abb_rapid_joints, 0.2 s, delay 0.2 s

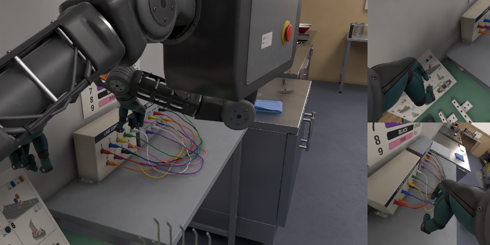R joints 4 3 -32 110 -24 -115 110, 421 -125 203, 13 20 -97, 10 -98 -19, 28, tips 16 17 107, 16 77 107, 7 44 74, -10 40 66. L joints -8 69 -23 142 33 -75 58, 334 259 266, -21 0 -98, -98 1 21, 8, tips 17 -30 107, 18 -64 108, 6 -44 74, -10 -40 66. Torso joints 630. Base. Camera -306 647 672, 50 -77 -39, -84 -55 0
T_ROB_R: MoveAbsJ [4.1,3.3,-32.2,109.7,-23.9,-115.0,110.0], vmax, fine, tool0;
T_ROB_R: g_MoveTo 28.4;
T_ROB_R: Set_thumb [15.9,17.0,106.6];
T_ROB_R: Set_index [16.2,77.1,107.3];
T_ROB_R: Set_middle [6.6,43.7,74.4];
T_ROB_R: Set_ring [-9.9,40.0,65.8];
T_ROB_L: MoveAbsJ [-7.6,69.3,-22.6,141.7,33.1,-74.6,57.7], vmax, fine, tool0;
T_ROB_L: g_MoveTo 8.5;
T_ROB_L: Set_thumb [17.5,-30.2,106.8];
T_ROB_L: Set_index [17.6,-63.8,107.8];
T_ROB_L: Set_middle [6.2,-43.5,74.0];
T_ROB_L: Set_ring [-10.0,-40.3,66.2];
Set_torso [629.8];
Set_base [0.0,0.0,0.0];

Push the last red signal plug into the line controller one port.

T_ROB_R: MoveAbsJ [-4.1,-6.9,-26.4,118.2,-40.0,-115.2,96.2], vmax, fine, tool0;
T_ROB_R: g_MoveTo 28.5;
T_ROB_R: Set_thumb [15.8,16.8,106.5];
T_ROB_R: Set_index [15.5,77.2,107.0];
T_ROB_R: Set_middle [6.6,43.7,74.5];
T_ROB_R: Set_ring [-9.9,40.0,65.9];
T_ROB_L: MoveAbsJ [-7.5,69.2,-22.7,141.7,33.1,-74.7,57.7], vmax, fine, tool0;
T_ROB_L: g_MoveTo 8.8;
T_ROB_L: Set_thumb [17.5,-29.4,106.9];
T_ROB_L: Set_index [17.5,-63.8,107.6];
T_ROB_L: Set_middle [6.1,-43.8,73.7];
T_ROB_L: Set_ring [-10.0,-40.0,66.3];
Set_base [-0.1,0.0,0.0];
